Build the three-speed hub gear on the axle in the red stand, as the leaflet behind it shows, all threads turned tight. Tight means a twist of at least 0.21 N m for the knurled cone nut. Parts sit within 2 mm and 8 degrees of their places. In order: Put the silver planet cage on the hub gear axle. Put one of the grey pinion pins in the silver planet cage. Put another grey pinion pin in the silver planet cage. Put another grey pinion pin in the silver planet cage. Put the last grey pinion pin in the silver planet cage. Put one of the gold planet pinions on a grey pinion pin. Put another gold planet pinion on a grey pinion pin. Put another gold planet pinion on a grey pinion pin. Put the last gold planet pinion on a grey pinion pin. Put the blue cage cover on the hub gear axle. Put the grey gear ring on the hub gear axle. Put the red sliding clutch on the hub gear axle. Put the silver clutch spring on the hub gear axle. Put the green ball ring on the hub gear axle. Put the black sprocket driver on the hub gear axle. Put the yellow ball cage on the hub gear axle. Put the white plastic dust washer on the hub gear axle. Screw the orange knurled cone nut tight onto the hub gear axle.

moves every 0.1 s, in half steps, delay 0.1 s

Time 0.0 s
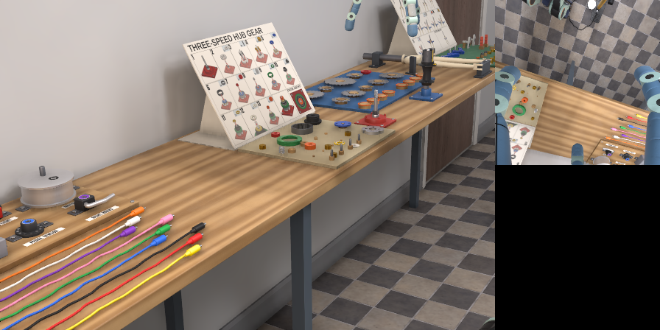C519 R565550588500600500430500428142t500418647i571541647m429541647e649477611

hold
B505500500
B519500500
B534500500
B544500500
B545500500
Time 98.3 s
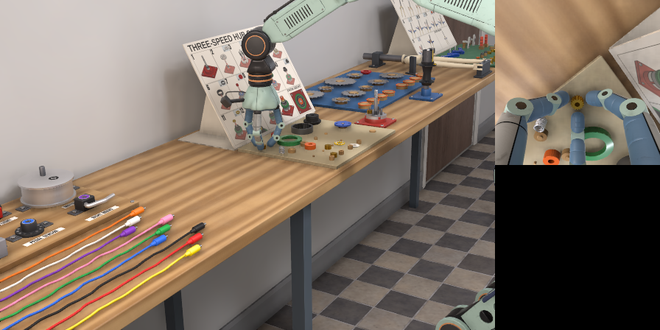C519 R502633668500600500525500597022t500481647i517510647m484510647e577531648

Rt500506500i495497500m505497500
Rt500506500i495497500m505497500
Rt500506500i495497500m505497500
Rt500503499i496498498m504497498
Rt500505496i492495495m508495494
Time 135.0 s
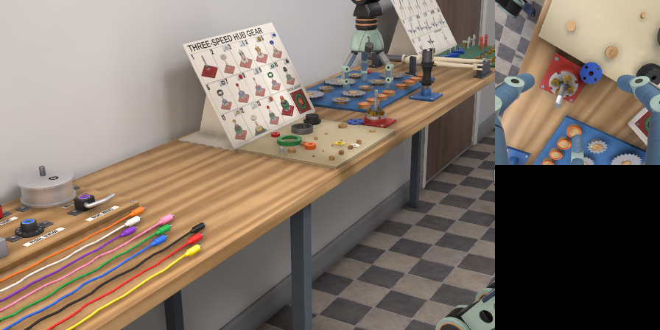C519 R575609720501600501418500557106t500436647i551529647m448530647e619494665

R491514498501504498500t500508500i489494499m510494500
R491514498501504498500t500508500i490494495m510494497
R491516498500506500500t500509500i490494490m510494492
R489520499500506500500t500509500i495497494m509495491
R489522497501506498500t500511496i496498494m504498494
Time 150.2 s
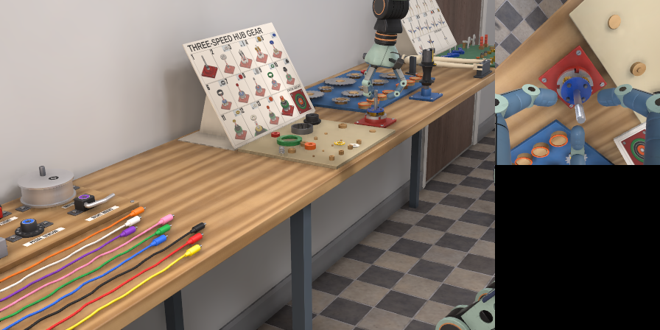C519 R584617722488599503403488521052t500466635i530517635m471517636e623495669

R506448498
R504468499
R501486502
hold
R500500500
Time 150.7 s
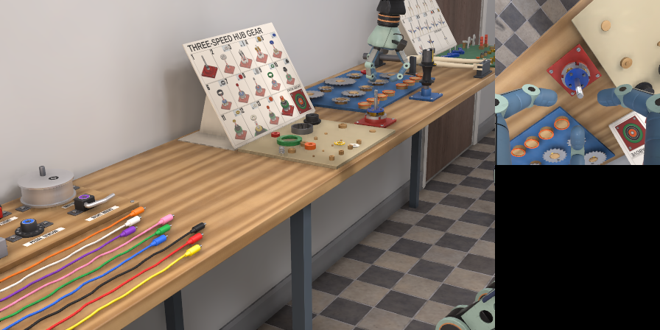C519 R585607722488599503403488521052t500466635i530517635m471517636e628489663

hold
Ri501501500m499500500
Rt500494505i505504505m494503505
Rt500480511i518511511m482510511
Rt500463511i531518511m470518511
Rt500463506i529517506m471517506
Rt500477501i523513500m477513500
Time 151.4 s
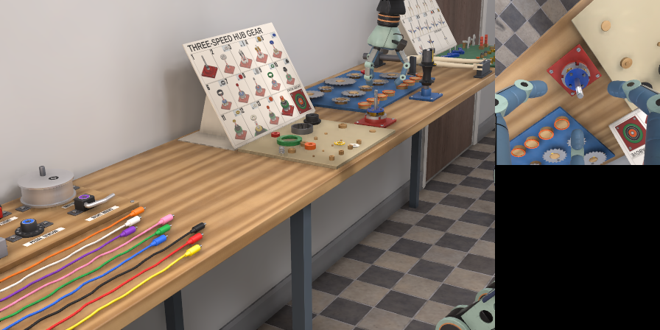C519 R585607722488599503403488521094t500444647i548528647m452527647e628489663

Rt500488498m487507498
Ri506503499
Rt500496499
Rt500499500
Rt500506500i495497500m505497500
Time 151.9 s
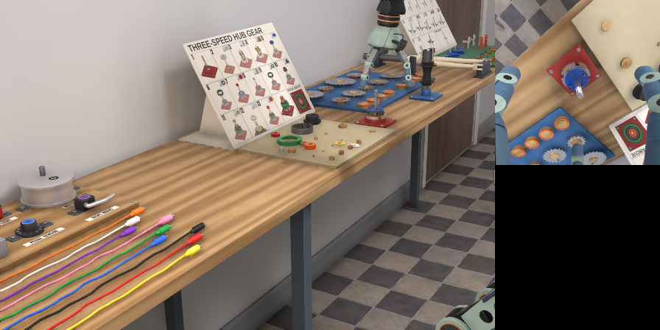C519 R585607722488599503403488521142t500418646i571541647m429541647e628489663

R495502497t500513500i490494500m511494500
R489502497t500512500i490494500m510494500
R481502493t500509500i491495500m510495500
R472504489499502498500t500506500i491495500m510494500
R461506486t500505500i491495500m510494500
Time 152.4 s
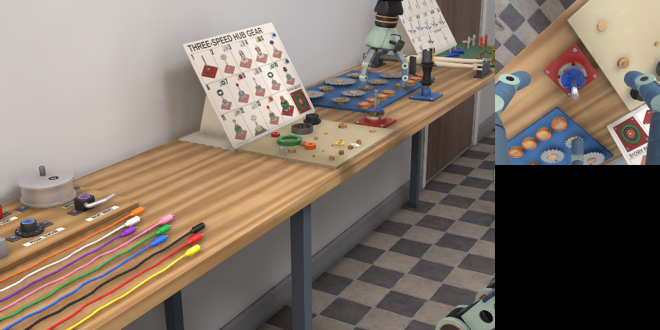C519 R583608721488599503403488521120t500432647i559534647m441534647e627490663

R452508484499502498500t500505500i491495500m510494500
R445510480499502496500t500507500i491495500m510494500
R437510476499502496500t500508500i491495500m510494500
R432512473499504496500t500508500i490494500m509495500
R431512476499504496500t500508500i492495500m504498500
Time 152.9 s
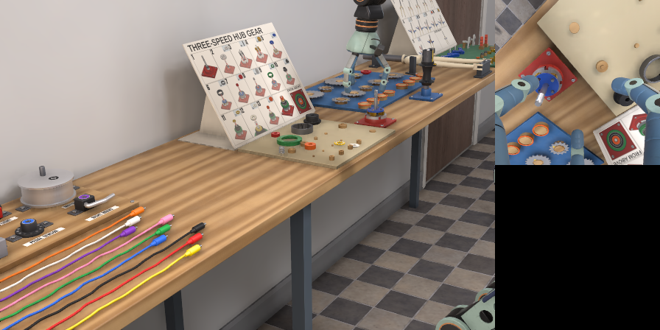C519 R567610716492600502403492523088t500443647i544526647m458524647e617494663

R431514476499504496500t500508500i496497500m503498500
R431514476499502496500t500508500i497498500
R433516475499502496500t500500499i496498499m504498499
R433518475499504498500t500503499i492496498m508496498
R433518475499504498500t500502500i498499500m502499500
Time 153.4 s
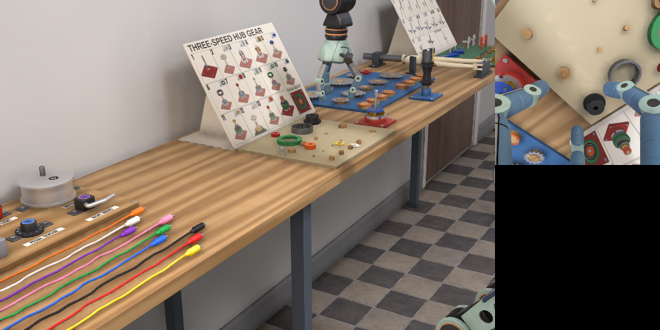C519 R550614710497600501403496526072t500453647i537521647m463521647e608501663

R435520476499502496500t500507500i496498500m504498500
R445522480499502496500t500503500i504502501m496502501
R453522482
R463522487498502501500
R475520490
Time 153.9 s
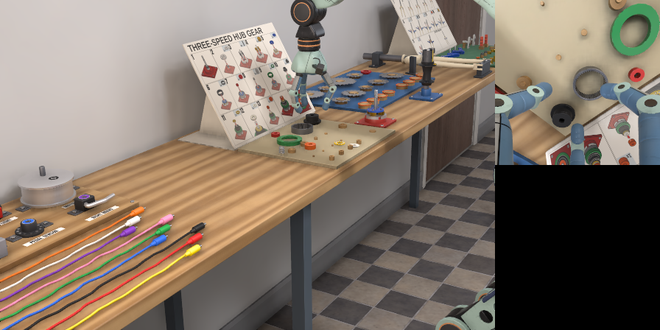C519 R533620703500600501404500529067t500457646i535520647m465520647e597511663

R486516496500500500500
R493510498
R498504501
R500502500
hold
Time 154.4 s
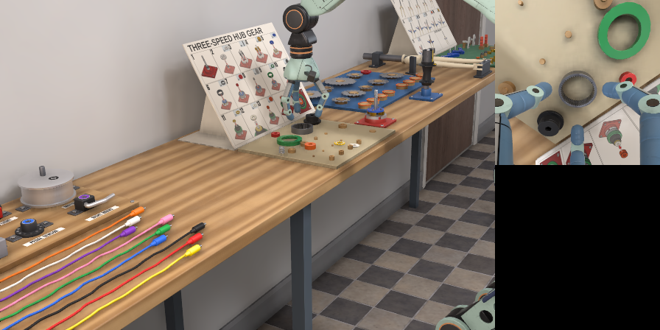C519 R530623702500600500404500529069t500457646i537521647m463521647e594515663

hold
R500516500
R500532500
R501538502
R501534502
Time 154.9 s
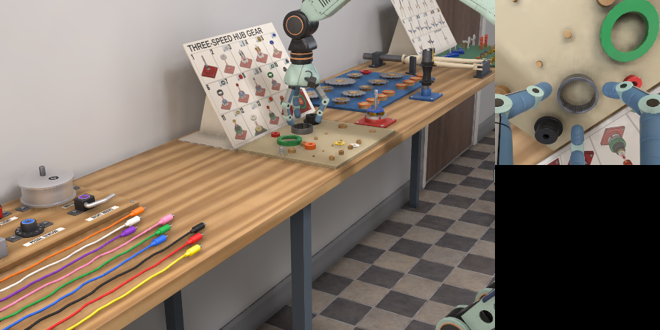C519 R530629702500600500404500529069t500457646i537521647m463521647e592518664

R500526500
R500516500t500505500i495497500m504498500
R500508500
R500504500t500505500i495497500m504498500
Rt500505500i495497500m504497500
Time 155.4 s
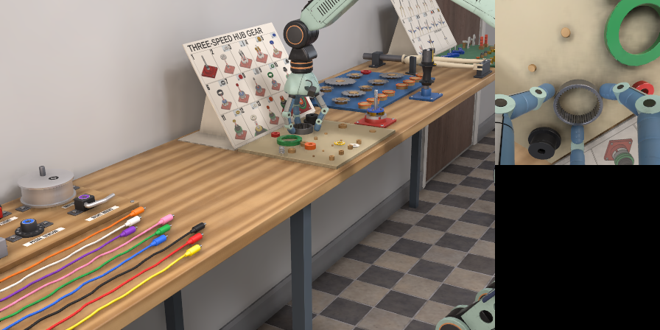C519 R530633702500600500404500529061t500461646i533519647m466520647e591520665

Rt500505500i495497500m504497500
Rt500499500i499500500m505497500
Rt500502499i495497498m504498499
Rt500508498i489494496m510495497
Rt500514497i483490494m515492495
R500498500t500515496i482490494m517491494
R500490500
R502478499t500513496
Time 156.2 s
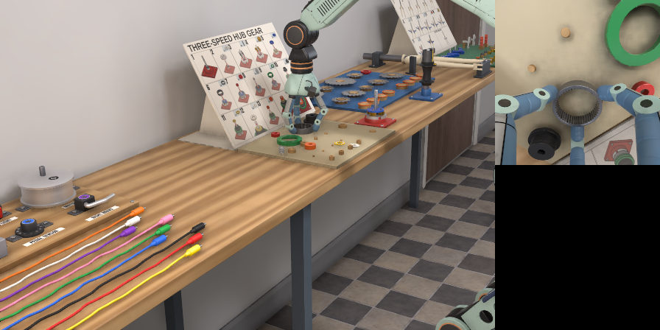C519 R530633702500600500404500529054t500465646i530518646m470518647e591520665

R512460505
R528446511
R553436520
R572432528
R586432534
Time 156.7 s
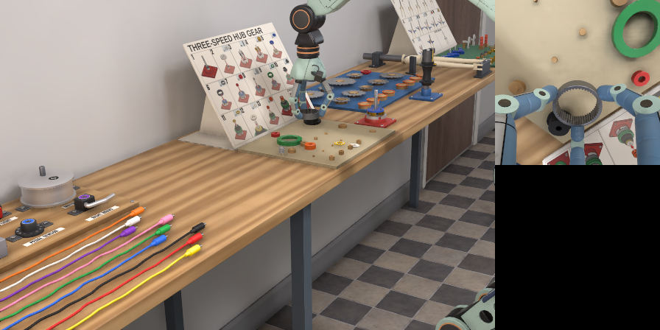C519 R536622705500600500404500529054t500465646i530518646m470518647e597511664

R595436536
R598446537
R602458540
R607474543
R603496542
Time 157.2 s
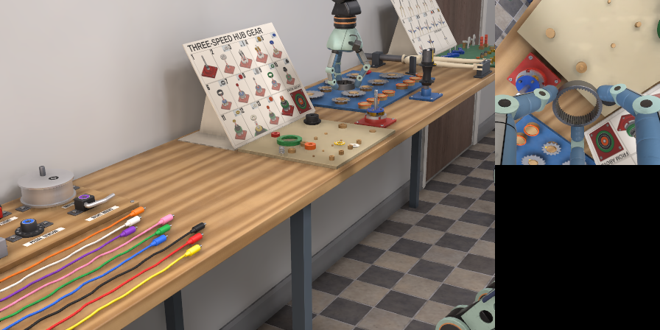C519 R562606715499600500404499529054t500465646i530518646m470518647e615496663

R586532534
R561562525
R533572514
R514566506
R504548501
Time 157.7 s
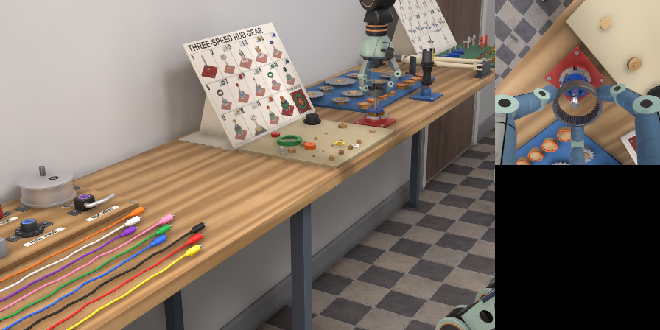C519 R583616723500600500404500529054t500465646i530518646m470518647e621496668

R500528500
R499514498
hold
Ri483489494m517490494
hold
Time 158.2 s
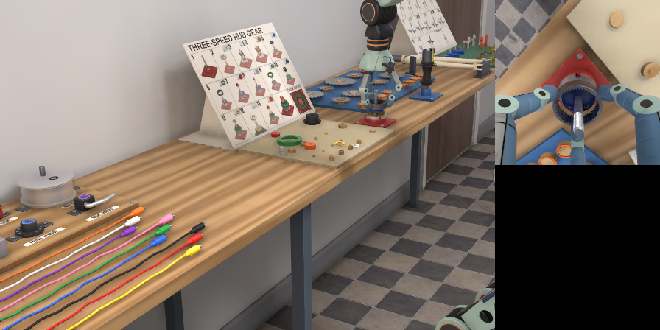C519 R583623723500600500404500529054t500465646i530517646m470517647e619499671

R498500501
R498504501
R500510500
R500516500
R500518500
R500516500
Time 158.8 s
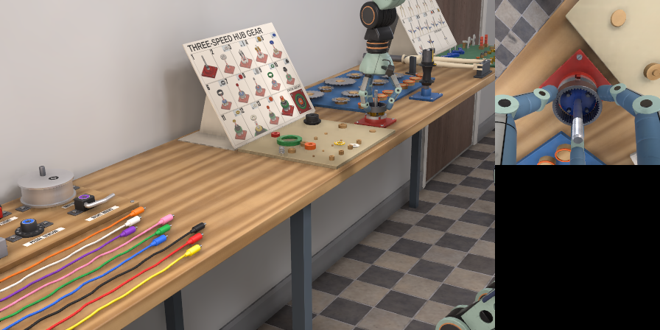C519 R583626723500600500404500529054t500465646i530517646m470517647e618500672

R500512500
hold
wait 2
R500500500t500507498i492494497m508495497
Rt500501500i499500500m501500500
Rt500498500i502501500m498501500
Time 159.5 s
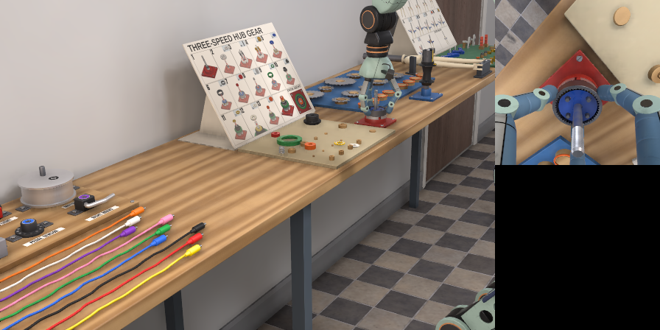C519 R583628723500600500404500529055t500464646i531517646m469518647e617502673

Rt500496500i503502500m497502500
Rt500494500i505503500m495503500
Rt500496500
hold
hold
hold
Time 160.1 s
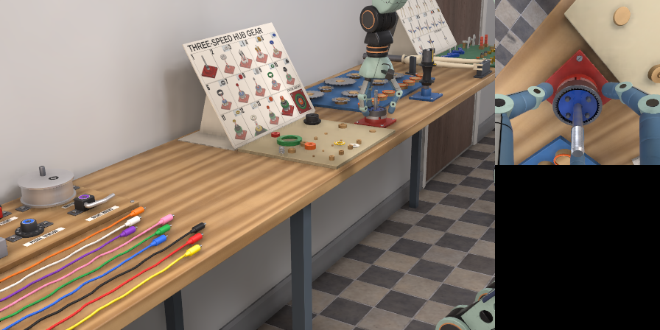C519 R583628723500600500404500529068t500458646i536521647m464521647e617502673

hold
R500490500
R500476500
R500454500
R500436500
R499430498
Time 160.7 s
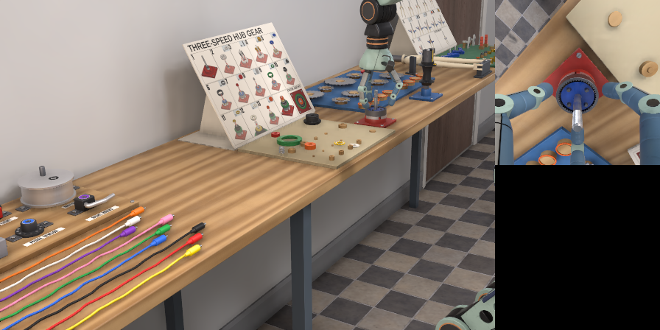C519 R583621723500600500404500529068t500458646i537521647m464521647e619499671

R500434500
R500452500
R500472500
R500486500
hold
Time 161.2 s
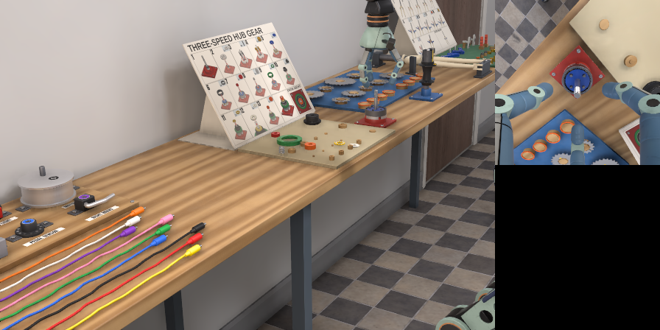C519 R583607723500600500404500529068t500458646i537521647m464521647e623493665

R500500500
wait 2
Rt500494502i505503502m495503502
Rt500484503i516509503m484509503
Rt500472502i527515501m473515501
Rt500470499i528516498m472516498
hold
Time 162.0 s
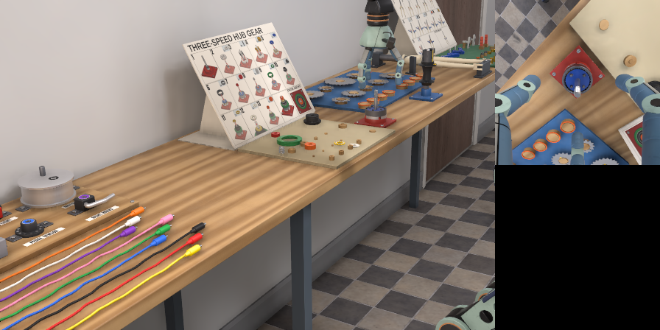C519 R583607723500600500404500529115t500435650i557533650m443533650e624492665

Rt500487497
Rt500493498
Rt500496499
Rt500500499
Rt500507500i495498499m504498499
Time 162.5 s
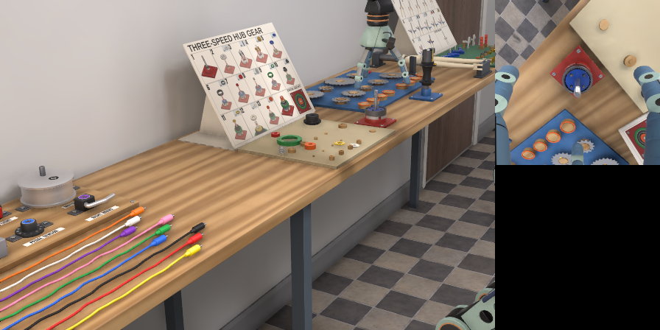C519 R583607723500600500404500529142t500417646i570540647m430541647e624492665

R498500499t500513500i490495499m510494499
R493500498t500513500i491495499m509495499
R486502496t500509500i490494500m510494500
R479504493t500506500i489494500m510494500
R474504489t500505500i489494500m511494500
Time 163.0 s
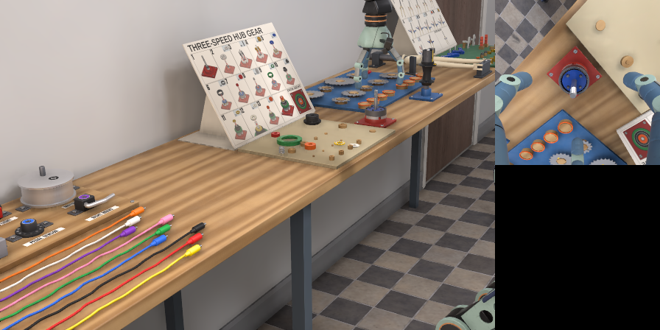C519 R580608722500600500404500529113t500434647i555532647m444532647e622493665

R469504486500502500500t500505500i490494500m510494500
R460506484t500506500i490494500m510494500
R456508483500502500500t500508500i490494500m511494500
R449510481t500509500i490494497m510494497
R447510480500502500500t500509500i490494492m510494492
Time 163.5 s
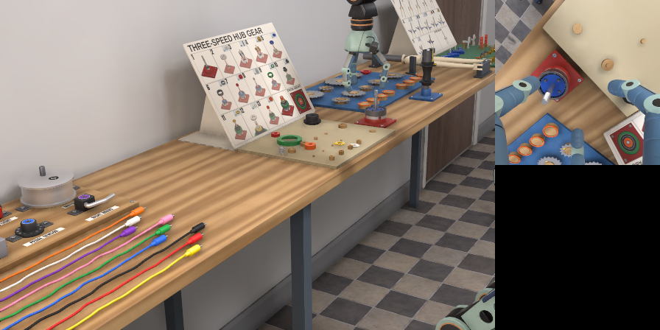C519 R569610717500600500405500530081t500445647i539523646m461523646e617496665

R444510478t500509500i488493487m512493487
R444510476500502500500t500509499i490494490m511494490
R444510478t500512493i490494494m510494494
R444512478501502502500t500512490i497498498m503498498
R444512478t500512488i496498499m504498499
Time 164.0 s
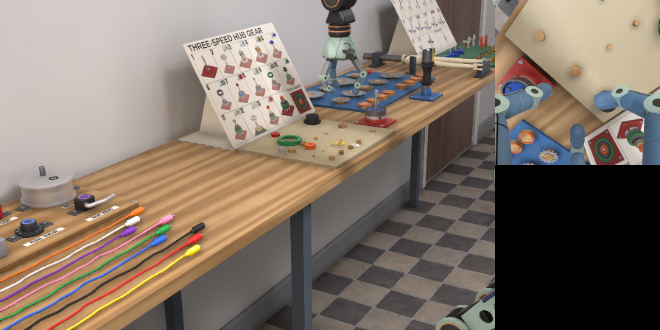C519 R555612712501600500405501532048t500460642i524514633m476514633e610500664

R444512478498502501500t500511493
R444512476498502501500t500508496
R444512478501502502500t500500502i498499499m502499499
R444512478501502502500t500497502i494496497m506497497
R444514478500502500500t500499499i500499500m499500500
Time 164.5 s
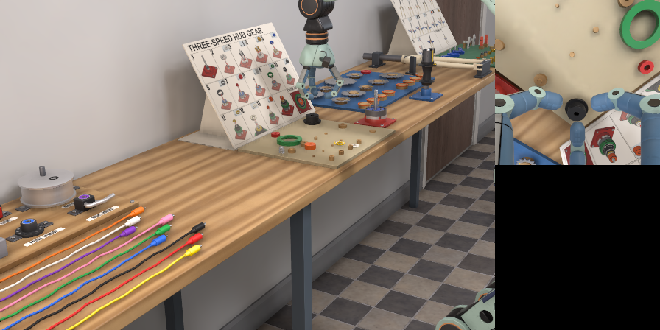C519 R539616705500600500406500534036t500471635i521513632m479512632e601507663

R444514478500502500500t500506497i501500500m499500500
R444516478501502502500t500505498i503502502m497501502
R446516478501502502500
R447516480500502500500
R449518481500502500500
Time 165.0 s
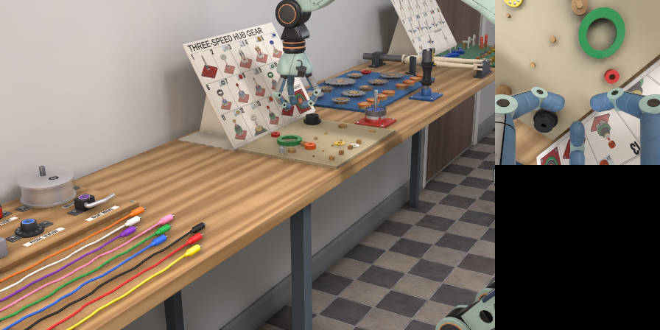C519 R524620699500600500407500536033t500475633i522512633m479512633e592516662

R453518482
R462516484501502502500
R470516488
R477518492
R484516494
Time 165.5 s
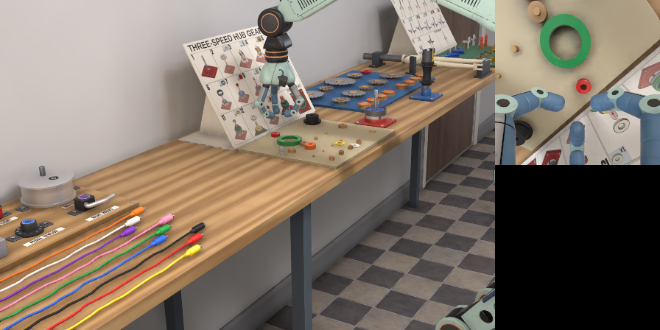C519 R513625695500600500407500537034t500475633i522513633m478512633e585526660

R491512496
R498508499
hold
R500500500
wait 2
R499516498
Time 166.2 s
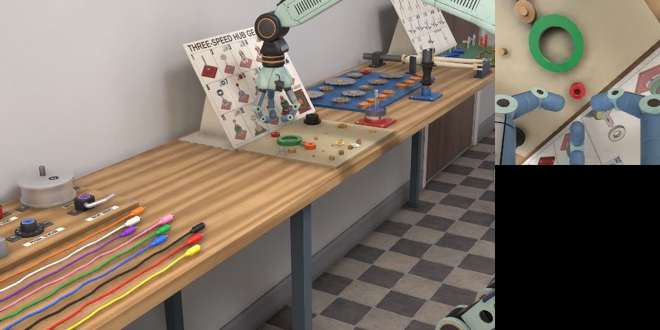C519 R511627695500600500407500537034t500475633i522513633m478512633e583529660

R501532496
R501536498
R501534498
R502526499
R500516500t500505500i495497500m505498500
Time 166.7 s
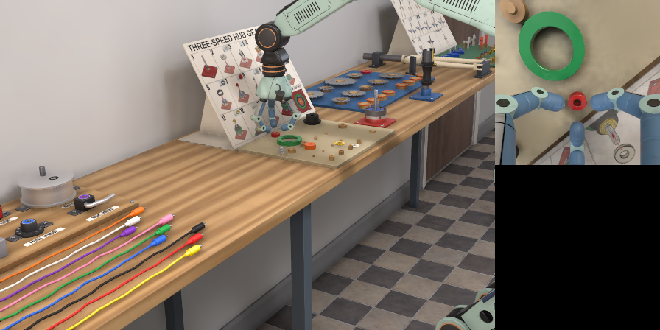C519 R511635694500600500407500537034t500475633i522513633m478512633e581533661

R500508500
Rt500504500i495497500m505497500
Rt500503500i495497500m505497500
Rt500503500i495497500m505497500
Rt500503500i495497500m505497500
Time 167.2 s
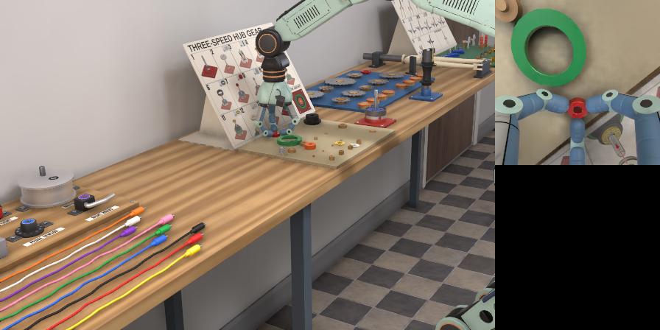C519 R511636694500600500407500537021t500481633i516509633m484509633e581533661

Rt500500499i498499498m502499498
Rt500502498i496498496m504498496
Ri495497496m505498496
R500500500
R500490500i496498498m504498498
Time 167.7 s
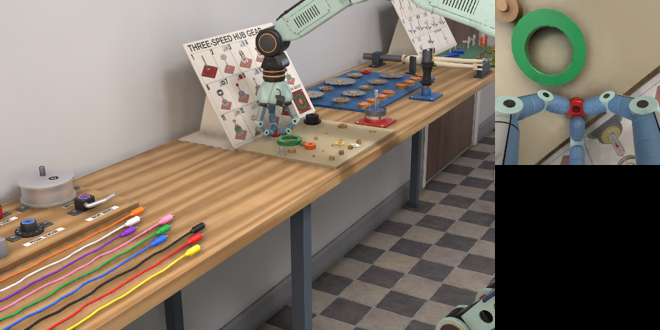C519 R511636694500600500407500537018t500481632i514508632m486508632e581533661

R500476500
R507456502t500503498i496497497m505497497
R521438507i495497497
R550434521t500504497i494496496m506496496
R580438534t500505497
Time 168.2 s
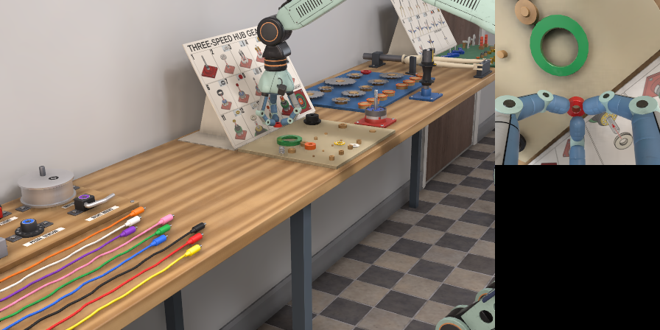C519 R515625695500600500407500537017t500481632i514508632m486508632e587522661

R599450541
R607458543
R612464544
R615468547
R615474547
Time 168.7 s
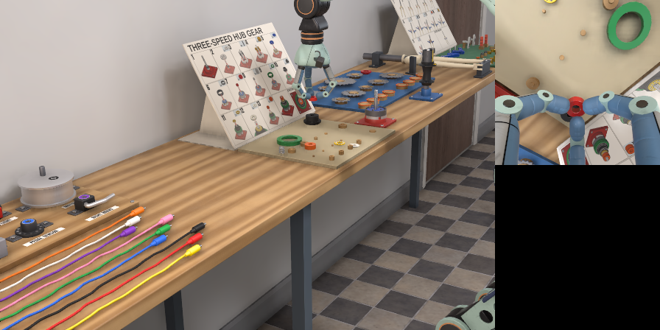C519 R540614705499600500407499537017t500481632i514508632m486508632e602505663

R615480547
R613484547
R610490546
R594498538
R575506531
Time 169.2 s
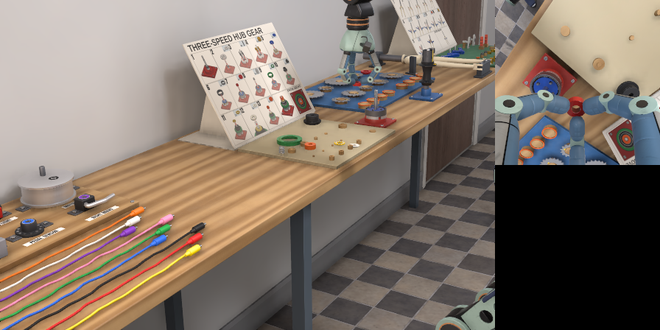C519 R571608718499600500407499537017t500481632i514508632m486508632e618495664

R545512519
R524514510499500498500
R509510504
hold
hold
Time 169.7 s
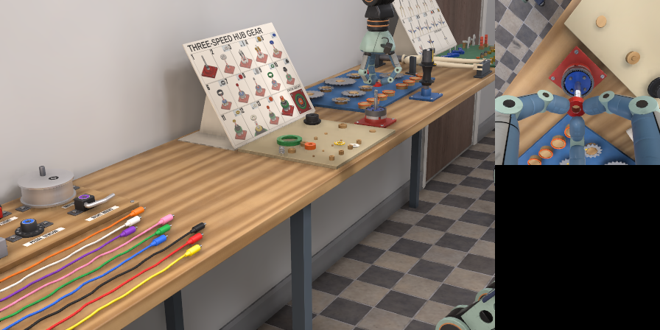C519 R583611723500600500407500537017t500481632i514508632m486508632e623494667

hold
R496508501
R494516502
R496522501
R500528500
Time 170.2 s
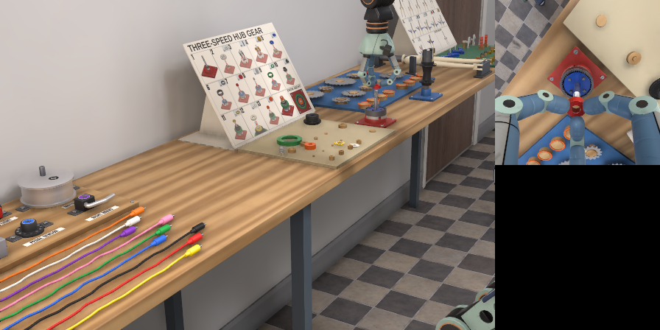C519 R582613723500600500407500537017t500481632i514508632m486508632e621495668

R500538500i495495496m505495496
R500546500
R500544500
R500536500
R500526500
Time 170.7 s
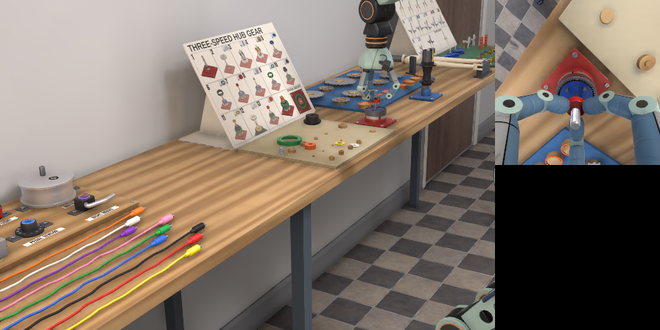C519 R582623723500600500407500537017t500481632i514507632m486507632e619499672

R500518500
hold
hold
hold
Rt500503498i498498498m503498498
Rt500499500i499500500m501500500
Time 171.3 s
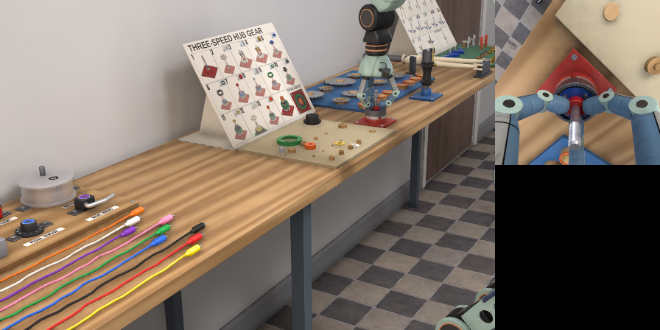C519 R582627723500600500407500537017t500481632i514507632m486507632e617501673

Rt500498500i502501500m498501500
Rt500495500i504502500m496502500
Rt500496500i506503500m494504500
Rt500498500i505503500
hold
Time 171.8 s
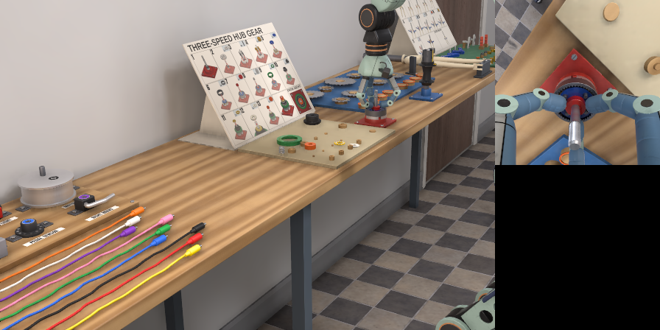C519 R582627723500600500407500537027t500477632i518510632m482509632e617501673

hold
Rm500501500
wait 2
R499486498
R496470495t500501500
R483448484500502500500t500503499i497499499m503498499
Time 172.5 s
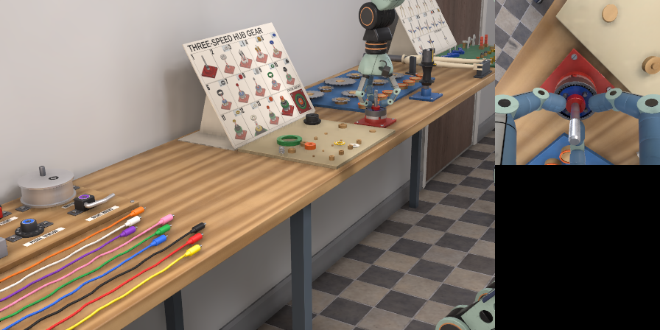C519 R582625723500600500407500537030t500477632i520511632m480511632e618501673

R469434469500506500500t500501500i500501500m500500501
R444436447500512500500t500502499i497499499m503499499
R426452427500516500500t500499500i501500500m500500501
R413468418500520500500t500501499i498498499m503498498
R412484415498520501500t500503499i495497498m505497497
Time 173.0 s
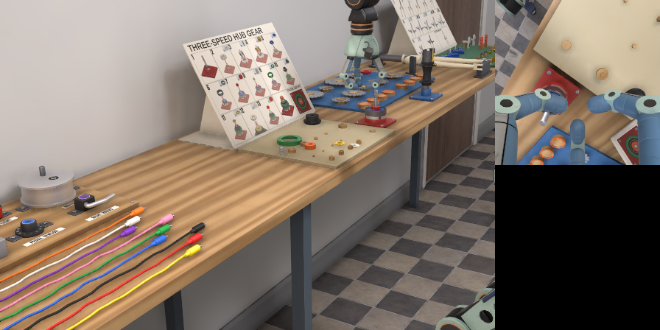C519 R565610707500600501413500549026t500479632i519510632m482510632e616493660

R412496415498520501500t500505498i493496497m506496496
R409504413498522501500t500499502i501501502m498501502
R407512414500522500500
R410518415501520502500t500497502
R412524415499520502500
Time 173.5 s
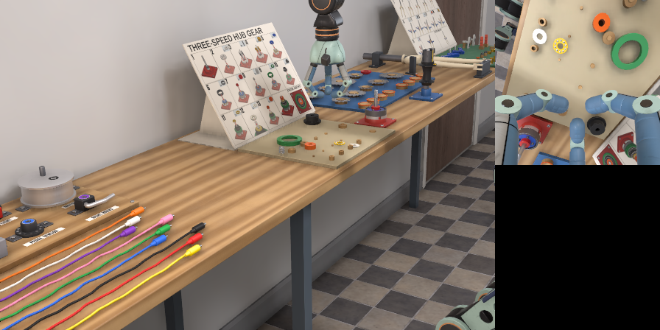C519 R540611683501600501424500565024t500479633i517510633m483510632e604497652

R415528418498520501500m499501500
R412534416498520501500
R415538420499518502500
R430542434501514502500
R447542450501510502500
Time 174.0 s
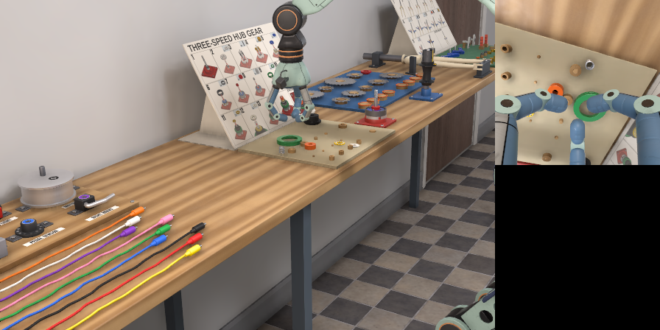C519 R519620663501600500435501576026t500479633i518510633m482510633e591507646

R470538473499506502500
R490530493
R499518498
R502506499
hold
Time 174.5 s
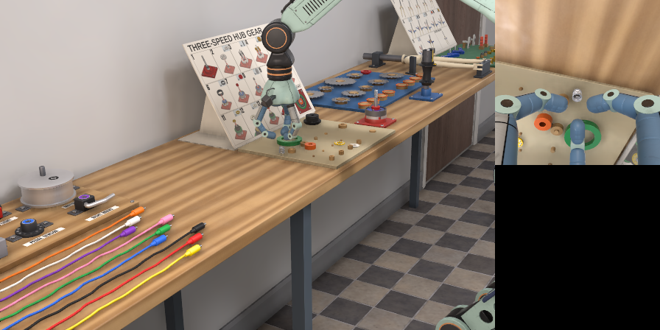C519 R514628657500600500438500579026t500479633i518510633m482511633e584515643

hold
R501516502
R501532502
R499536502
R500534500
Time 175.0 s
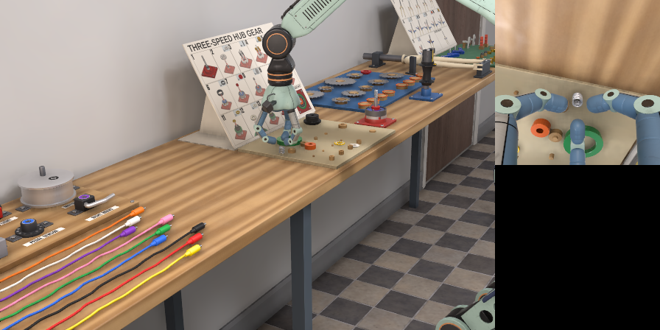C519 R514633658500600500438500579026t500479633i518510633m482511633e582518644

R500524500
R500514500t500506500i495497500m504497500
R500508500
R500504500t500505500i495497500m504497500
R500502500t500504500i495497500m504498500
